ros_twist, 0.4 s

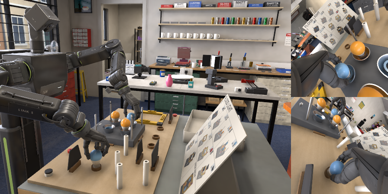R 522 -318 69, 0 0 -100, 64 77 0, 38, tips 14 14 105, 20 64 105, 4 65 105, -8 36 47, -18 35 43. L 550 9 104, -1 0 -100, -95 31 1, 45, tips 13 -11 105, 20 -68 105, 5 -69 106, -9 -33 53, -18 -33 48. Base. Camera 859 -964 476, -23 94 -26, 97 25 3

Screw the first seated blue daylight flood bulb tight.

right_twist: {linear: {x: 0.000, y: -0.001, z: 0.000}, angular: {x: 0.00, y: 0.00, z: 0.00}}
right_gripper: {position: 0.023}
right_thumb: {thumb_x: -0.004, thumb_y: 0.000, thumb_z: 0.000}
right_index: {index_x: 0.000, index_y: 0.000, index_z: 0.000}
right_middle: {middle_x: 0.000, middle_y: 0.000, middle_z: 0.000}
right_ring: {ring_x: 0.000, ring_y: 0.000, ring_z: 0.000}
right_little: {little_x: 0.000, little_y: 0.000, little_z: 0.000}
left_twist: {linear: {x: 0.001, y: 0.000, z: 0.001}, angular: {x: 0.01, y: -0.01, z: 1.82}}
left_gripper: {position: 0.045}
left_thumb: {thumb_x: 0.000, thumb_y: 0.000, thumb_z: 0.000}
left_index: {index_x: 0.000, index_y: 0.000, index_z: 0.000}
left_middle: {middle_x: 0.000, middle_y: 0.000, middle_z: 0.000}
left_ring: {ring_x: 0.000, ring_y: -0.003, ring_z: 0.003}
left_little: {little_x: -0.001, little_y: 0.000, little_z: 0.003}
cmd_vel: {linear: {x: 0.000, y: 0.000}, angular: {z: 0.000}}
